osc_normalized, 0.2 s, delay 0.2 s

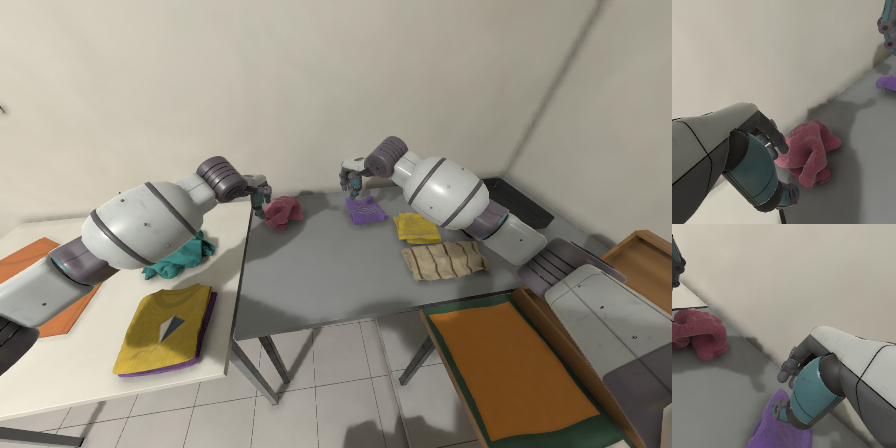R 887 -185 956, 20 5 -98, 95 25 21, 29, tips 21 33 153, 30 82 155, 5 83 154. L 861 125 941, 18 -3 -98, -97 14 -18, 50, tips 21 -23 153, 30 -93 154, 6 -93 154. Base. Head -10 42. Camera 213 -15 1415, 73 -13 -67, -17 -98 0

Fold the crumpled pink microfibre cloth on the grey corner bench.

[0.000, 0.000, 0.000, 0.000, 0.000, 0.000, 0.51, 0.000, 0.000, 0.000, 0.000, 0.000, 0.000, 0.000, 0.000, 0.000, 0.055, 0.003, -0.098, -0.001, -0.011, 0.162, 0.17, 0.000, 0.000, 0.000, 0.000, 0.000, 0.000, 0.000, 0.000, 0.000, 0.000, 0.000, 0.000, 0.000, 0.000]
